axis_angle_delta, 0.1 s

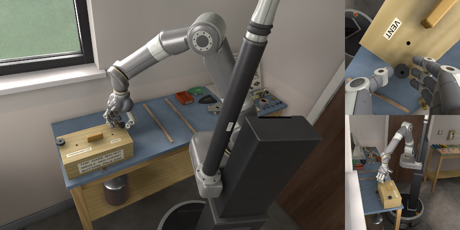R 308 481 137, 3 2 -100, 50 86 4, 40, tips 0 -33 176, 30 31 178, 0 30 178, -30 31 178. Base. Camera -500 416 866, 75 -17 -63, -13 -99 11

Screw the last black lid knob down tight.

position: 0.0 0.0 -0.1; rotation: -0.42 0.48 0.77 3.2; gripper: 4.3; thumb: 0.0 -0.1 0.0; index: 0.0 0.1 0.0; middle: 0.0 0.1 0.0; ring: 0.0 0.0 0.0
base: 0.0 0.0 0.0
